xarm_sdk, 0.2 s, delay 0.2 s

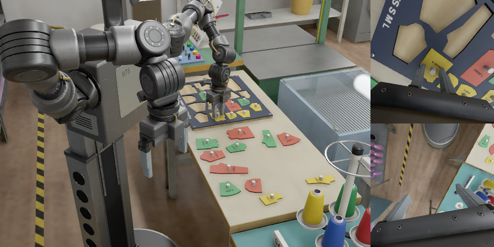R 439 -295 434, 0 0 -100, 13 99 0, 110. L 129 537 31, 0 0 -100, 31 95 0, 32. Base. Camera 911 -931 1033, -46 71 -54, 84 54 -1
right.set_servo_cartesian([438.7, -295.0, 434.5, 180.0, -0.2, 172.4])
right.set_gripper_position(850)
left.set_servo_cartesian([129.0, 536.9, 30.6, 180.0, -0.1, 161.9])
left.set_gripper_position(250)
base.move(0.0, 0.0, 0.0)

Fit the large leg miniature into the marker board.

right.set_servo_cartesian([438.8, -294.9, 434.5, 180.0, -0.2, 172.4])
left.set_servo_cartesian([172.9, 526.1, 57.6, 180.0, 0.0, 155.9])
